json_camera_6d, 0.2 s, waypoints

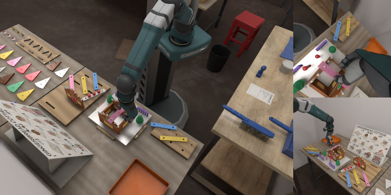R -111 68 941, -54 18 83, 59 78 21, 31, tips 15 24 125, 21 70 126, 4 70 125. Base. Camera 941, 7 -61 -79
{"arm": {"position": [-0.111, 0.068, 0.941], "rotation": [0.607, -0.597, 0.525, 0.587, 0.782, 0.210], "gripper": 0.031, "thumb": [0.015, 0.024, 0.125], "index": [0.021, 0.070, 0.126], "middle": [0.004, 0.070, 0.125]}, "base": [0.000, 0.000, 0.000]}

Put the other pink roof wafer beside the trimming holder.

{"arm": {"position": [-0.115, 0.065, 0.940], "rotation": [0.599, -0.611, 0.517, 0.598, 0.771, 0.219], "gripper": 0.031, "thumb": [0.015, 0.024, 0.125], "index": [0.021, 0.070, 0.126], "middle": [0.004, 0.070, 0.125]}, "base": [0.000, 0.000, 0.000]}
